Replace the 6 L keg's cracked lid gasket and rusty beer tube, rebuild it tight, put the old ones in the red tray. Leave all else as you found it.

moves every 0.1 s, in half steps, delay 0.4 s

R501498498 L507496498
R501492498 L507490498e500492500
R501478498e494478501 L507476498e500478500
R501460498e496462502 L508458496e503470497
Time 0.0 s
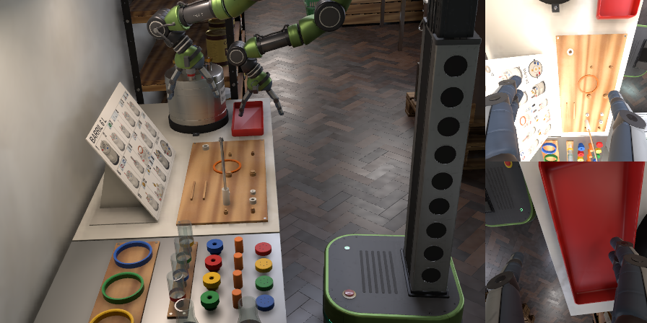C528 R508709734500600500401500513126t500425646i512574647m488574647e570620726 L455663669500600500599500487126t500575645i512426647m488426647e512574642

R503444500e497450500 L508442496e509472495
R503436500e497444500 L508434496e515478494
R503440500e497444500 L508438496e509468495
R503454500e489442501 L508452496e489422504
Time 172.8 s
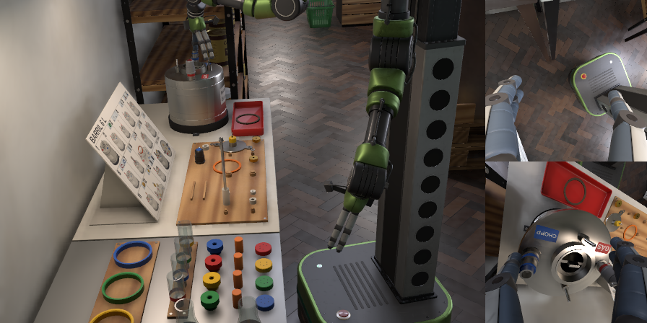C528 R455659754511596476540474412126t500421643i512574646m488574647e533606716 L556717556474594522536488593126t500575645i512426647m488426647e589614590

hold
R500498500500502500500t500505500i500495500m500496500
R499498502503510500500t500512500i500488500m500488500
R497496503503518500500t500512500i500488500
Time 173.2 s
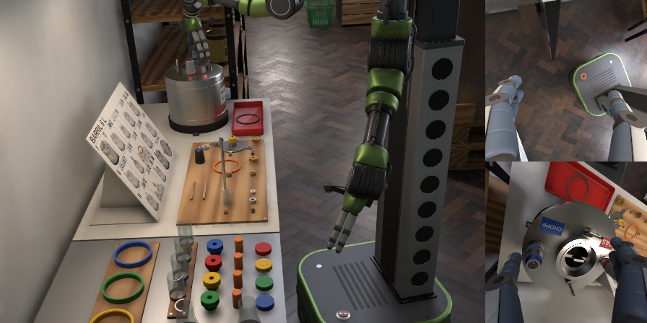C528 R453659755511597476541474412126t500423645i512574646m488574647e533606717 L556717555474594522535488593126t500575645i512426647m488426647e589614590

R499494504503524500500t500511500i500489500m500489500
R501494506503526500500t500497500i500489500m500489500
R503494505504528498500i500488500m500489500
R501494506504528498500t500495500i500488500m500489500
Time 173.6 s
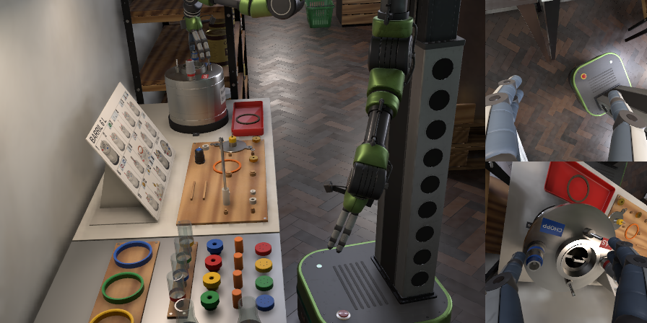C528 R453659755511597476539474412122t500429646i512568647m488569647e533606717 L556717555474594522535488593126t500575645i512426647m488426647e589614590

R501494506504528498500i500488500m500489500
R499494507504528498500i500488500m500489500
R499494507506534499500i500488500m500489500
R498492509507542498500i500488500m500489500
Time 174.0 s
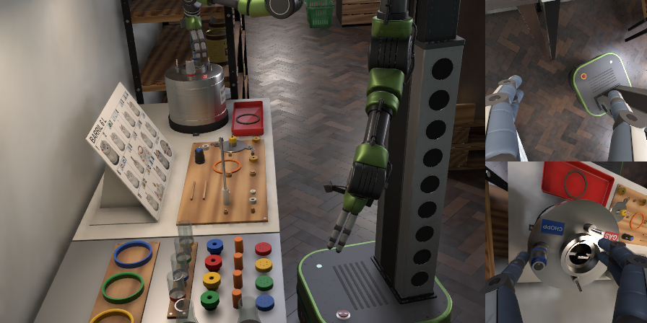C528 R453658756508597477527476407105t500432645i512554647m488555647e532606717 L556717556474594522535488593126t500575645i512426647m488426647e589614590

R497492510507546498500i500488500m500488500
R498494512507548498500i500488500m500488500
R498496512507546498500i500495500m500489500
R500498510507546498500i500495500m500494500
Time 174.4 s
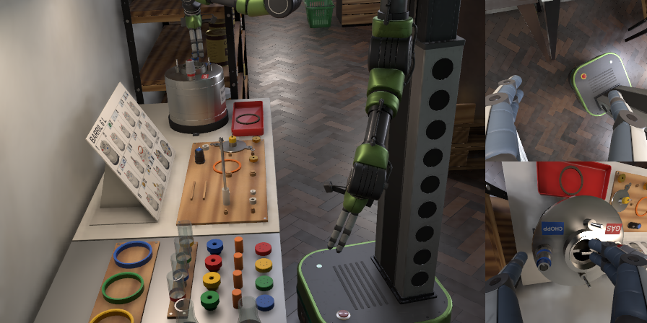C528 R452657757504598478508478403092t500430645i512538647m488541647e530605717 L556717555474594522535488593126t500575645i512426647m488426647e589614590

R497498510507544498500t500503500i500498499m500499499
R498498509507542498500t500507502i500495499m500497499
R498498509506540499500t500507500i500499500m500498500
R498498509504540498500t500511499
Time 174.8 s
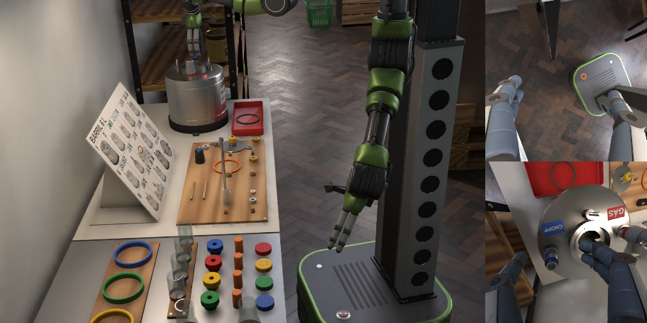C528 R452657759501598481485481403080t500430645i512527647m488529647e528603718 L556717555474594522535488593126t500575645i512426647m488426647e589614590

R498498509504538498500t500509499
R498498509504538498500t500511500
R499500507506536499500t500512500
R499498507506534499500t500512500
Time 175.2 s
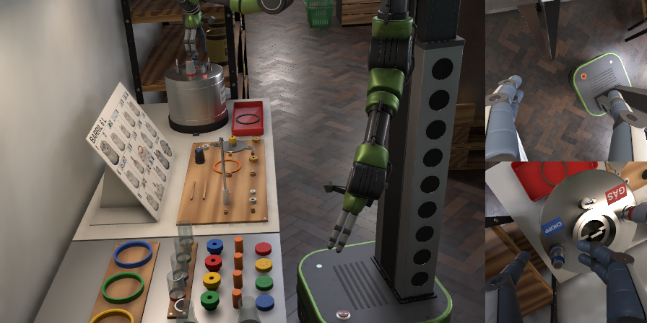C528 R451657761497599486459486410070t500437646i512524646m488525647e524601719 L556717555474594522535488593126t500575645i512426647m488426647e589614590

R499498507504530498500t500511500
R501498506504528498500t500512500
R501498506504528498500t500512500
R499498504504526498500t500512500
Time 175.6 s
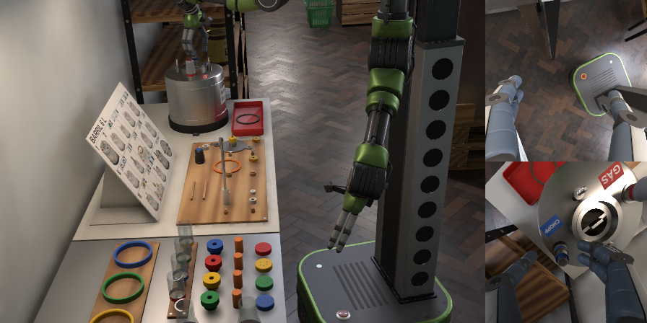C528 R450657763495599489441488420057t500451646i512525647m488524647e522600721 L556717555474594522535488593126t500575645i512426647m488426647e589614590

R499498504503524500500
R499498504503522500500t500503499i500496499m500497499
R502498504503520500500t500503500i500499500m500500499
R500498503503518500500t500503500i500498500m500498500
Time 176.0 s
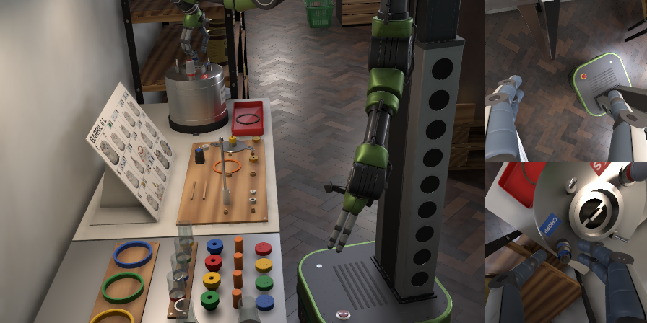C528 R450657764494600492428491431043t500465646i512525647m488524647e519598722 L556717555474594522535488593126t500575645i512426647m488426647e589614590

R500498503503516500500t500507499i500497499m500496499
R502498501501514498500t500501500i500501500m500501500
R502498501t500501500i500502500
R502498501500506500500m500503501
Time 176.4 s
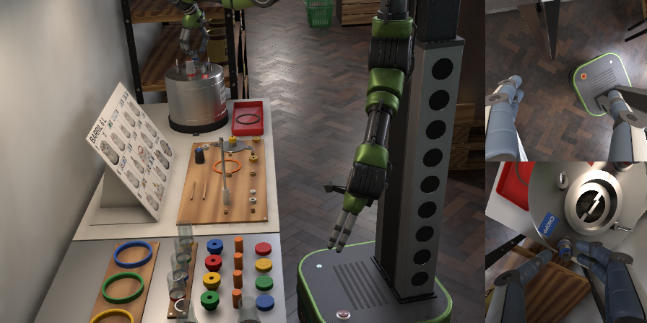C528 R449657764494600495421492439036t500470645i512523646m488523646e518597722 L556717555474594522535488593126t500575645i512426647m488426647e589614590

R502502501
R503510500
R503522500
R503532500
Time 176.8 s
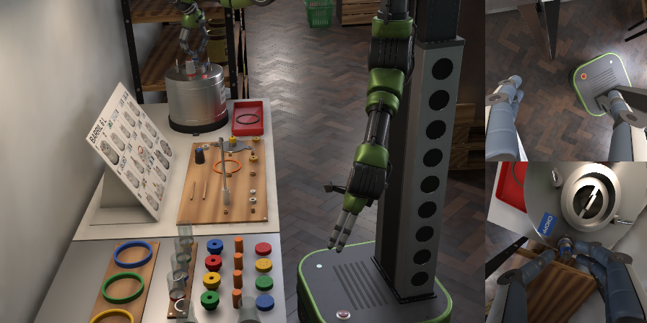C528 R449657765494600496416493446032t500474645i512523646m488523646e517596723 L556717555474594522535488593126t500575645i512426647m488426647e589614590

R503530500
R503524500
hold
hold
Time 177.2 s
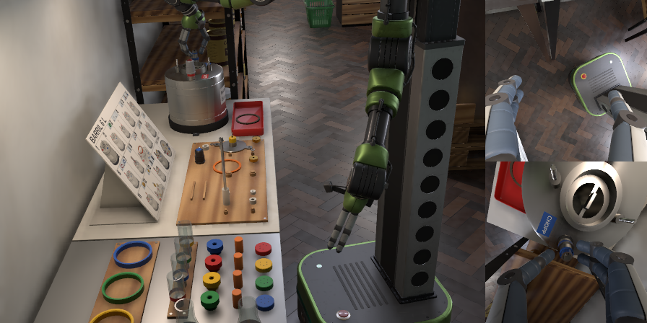C528 R449659765494600496415493447033t500474645i512524646m488524647e516595723 L556717555474594522535488593126t500575645i512426647m488426647e589614590

hold
R501498498
hold
hold
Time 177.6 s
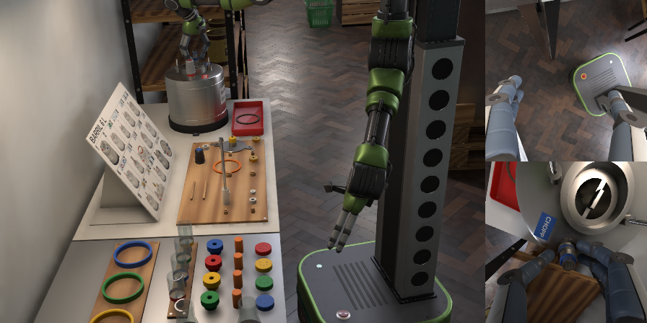C528 R449663765494600496415493447033t500474645i512524646m488524647e516595723 L556717555474594522535488593126t500575645i512426647m488426647e589614590

hold
hold
R504498498
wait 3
Rt500504500i500497500m500495499
Ri500496500m500495500
Rt500504500m500495500
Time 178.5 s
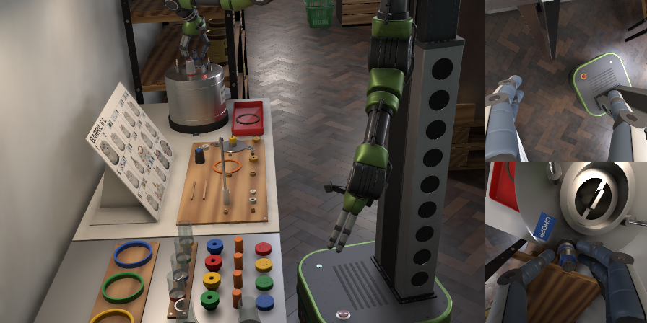C528 R449663765494600496415493447033t500474645i512524646m488524647e516595723 L556717555474594522535488593126t500575645i512426647m488426647e589614590

Rt500504500i500496500m500495500
Rt500504500i500496500m500495500
Rt500504500i500496500m500495500
Rt500499500i500496500m500500499
Ri500496500m500500499
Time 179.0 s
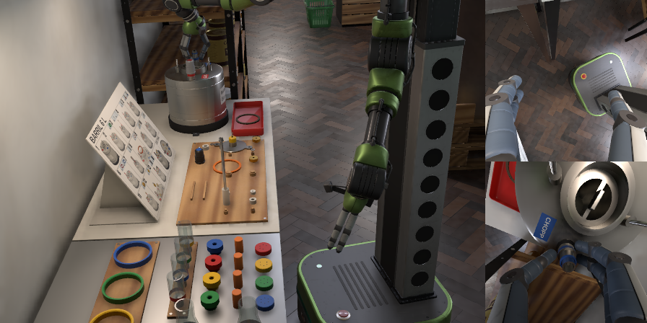C528 R449663765494600496415493447026t500477645i512521646m488520647e516595723 L556717555474594522535488593126t500575645i512426647m488426647e589614590

Rt500502499i500501500m500497499
Rt500507498i500497499m500493499
Rt500511497i500494498m500491498
hold
Ri500494498
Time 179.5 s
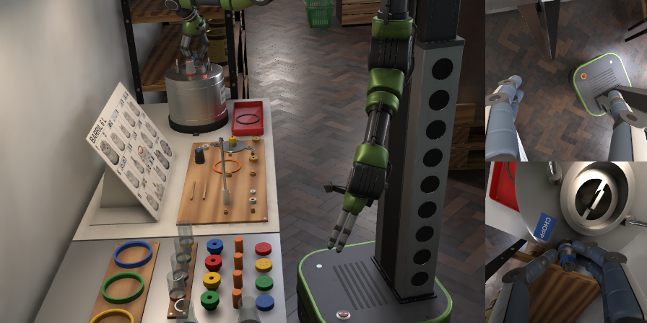C528 R449663765494600496415493447021t500479645i512517647m488518647e516595723 L556717555474594522535488593126t500575645i512426647m488426647e589614590

Rm500491497
Ri500494498
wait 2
R500498500500466500500t500509497i500493498m500490497
R500498500500430500500t500510497
R500498500502400501500
R500496500502390501500t500511496i500493497
R500496500502388501500t500512495i500492497m500490496
R500496500502386501500t500513495
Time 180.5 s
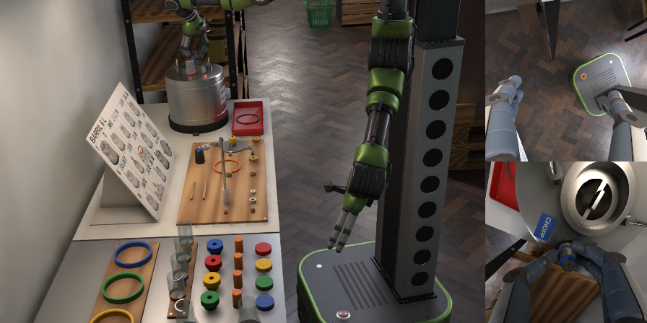C528 R449663765494600496417493445018t500481645i512516646m488517647e517596723 L556717556474594522535488593126t500575645i512426647m488426647e589614590

R500496500502386501500
R500496500502386501500
R500496497502386501500t500510497i500494498m500491497
R500496497502386501500t500509497i500495498m500492497
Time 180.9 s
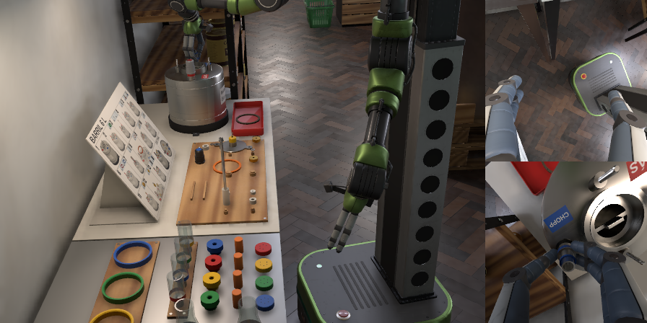C528 R449663765497600493461492408018t500481645i512515646m488516647e523601719 L556717556474594522536488593126t500575645i512426647m488426647e589614590

R500496497502386501500
R500494497502392501500t500511496i500494498
R501492498502422501500t500512496i500492498m500491497
R501488498t500511497i500493498
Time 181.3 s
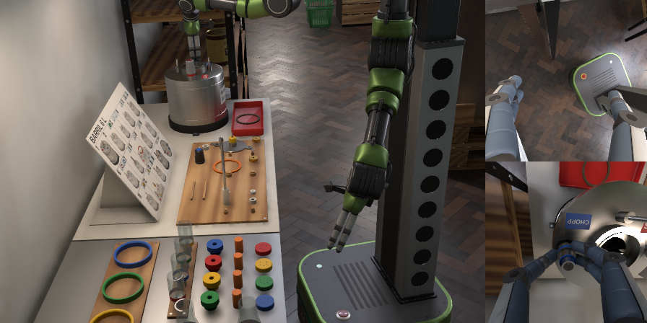C528 R449663765503600493531492405018t500481645i512515646m488516647e532606717 L556717556474594522535488593126t500575645i512426647m488426647e589614590

Rt500512496i500492497
Rm500489496
Ri500491496
hold
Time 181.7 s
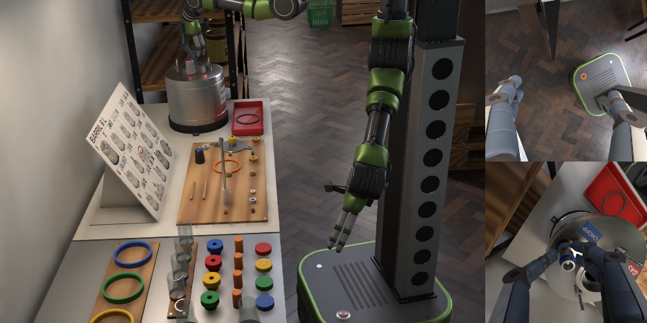C528 R449663765506600496576493435018t500481645i512516646m488516647e536607717 L556717556474594522535488593126t500575645i512426647m488426647e589614590

hold
R501496498t500506498i500496498m500495498
R501500498t500501500i500500501m500500501
R501502498t500498500i500502500m500502500
R504502498500506500500t500497500i500502500m500502500
R504502498500542500500t500496500i500503499m500503499
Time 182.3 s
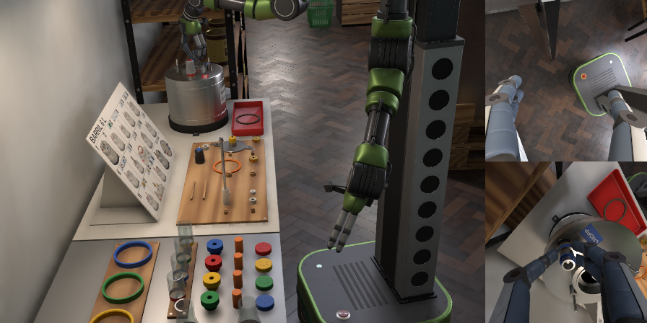C528 R448663765506600496578493438018t500481645i512516646m488516647e536607717 L556717556474594522535488593126t500575645i512426647m488426647e589614590

R504502498498584499500t500494500i500506500m500507500
R503500500500616500500m500506500
R503498503500630500500t500497500i500504500m500504500
R504498501502636501500t500501500
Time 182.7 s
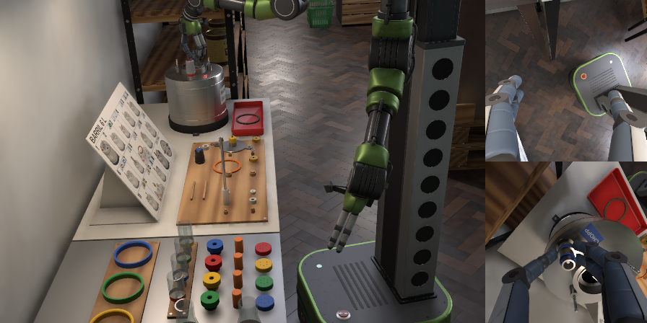C528 R449663765505600496575493434024t500478645i512519647m488519647e536607717 L556717555474594522535488593126t500575645i512426647m488426647e589614590

R503496503502638501500t500501500
R503498500503638500500
R502498501501636498500
R503498500501636498500
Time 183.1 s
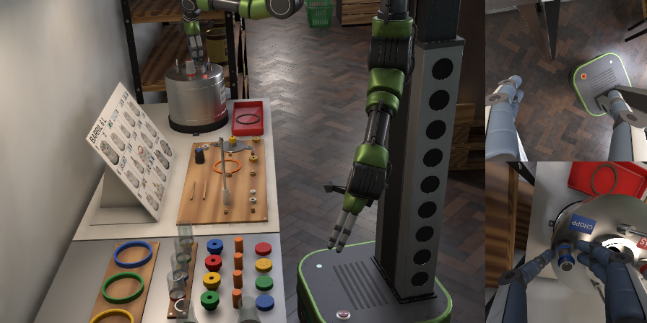C528 R449663765501600492517492402033t500474645i512524647m488524647e530605717 L556717555474594522535488593126t500575645i512426647m488426647e589614590

R504496501500630500500
R504496501501594498500
hold
R503498500500520500500
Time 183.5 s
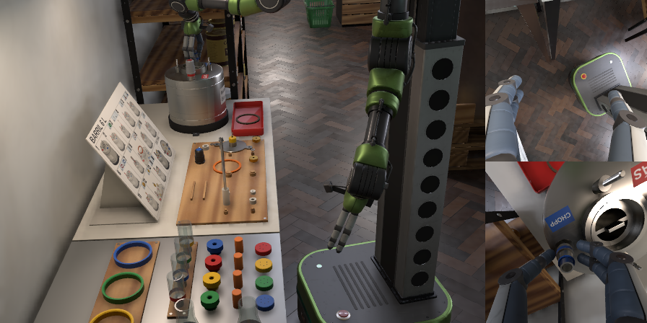C528 R449663765496600494444493418032t500475645i512524647m488524647e521599720 L556717555474594522535488593126t500575645i512426647m488426647e589614590

hold
hold
hold
Rt500505500i500495500m500494500
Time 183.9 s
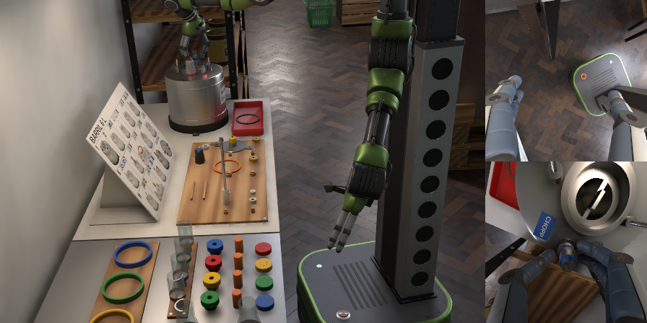C528 R449663765494600497415493447032t500475645i512524647m488524647e516595723 L556717556474594522535488593126t500575645i512426647m488426647e589614590

hold
Rt500505500i500495500m500494500
Rt500505500i500495500m500494500
Rt500501500i500495500m500494500
Rt500499500i500495500m500494500
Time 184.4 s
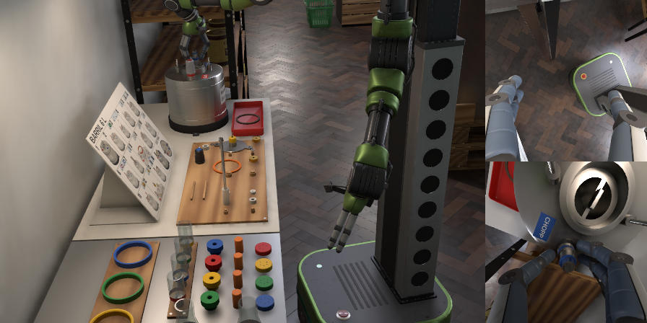C528 R449663765494600497415493448028t500477645i512522647m488522647e516595723 L556717555474594522535488593126t500575645i512426647m488426647e589614590

Rt500502499i500499500m500498499
Rt500508498i500497499m500495498
Rt500513496i500494498m500492497
Rt500515494i500491496m500490496
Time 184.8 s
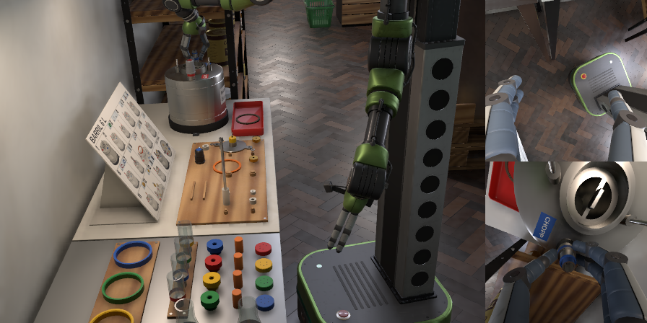C528 R449663765494600497415493448020t500479646i512517647m488516648e516595723 L556717555474594522535488593126t500575645i512426647m488426647e589614590

Rt500514495m500489496
Ri500490496
R501496498
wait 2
R501496498500464500500
R500496500500428500500
R500496500500400500500
R500496500500390500500
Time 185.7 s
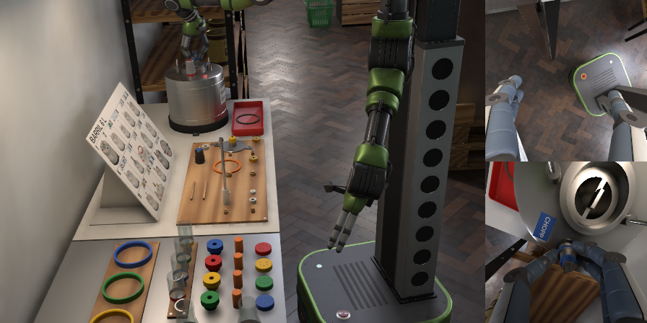C528 R449663765494600497415493448017t500482645i512516646m488516647e516595723 L556717556474594522535488593126t500575645i512426647m488426647e589614590

R500496500500386500500
R500496500502384501500
R501498498502384501500
R501498498502386501500
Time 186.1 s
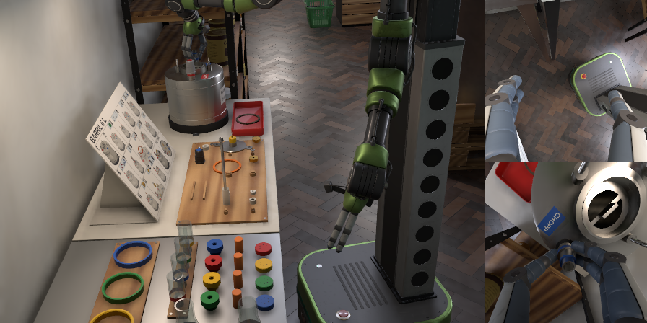C528 R449663765496600493446492416017t500481645i512516646m488515647e521599720 L556717556474594522535488593126t500575645i512426647m488426647e589614590

R501498498502386501500
R500496497502386501500
R500496497502386501500
R500494497500392503500
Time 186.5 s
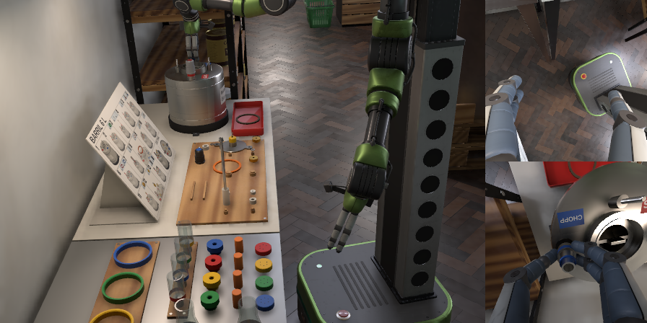C528 R449663765501600492508492401017t500481645i512516646m488515647e529604718 L556717556474594522535488593126t500575645i512426647m488426647e589614590

R501492498500422503500
R501490498
R502492501502484501500
R503494500
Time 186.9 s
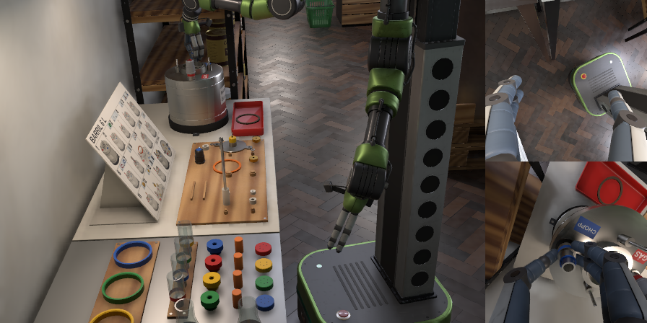C528 R448663765506600494565492425017t500481645i512516646m488515647e535607717 L556717556474594522535488593126t500575645i512426647m488426647e589614590

hold
hold
hold
hold
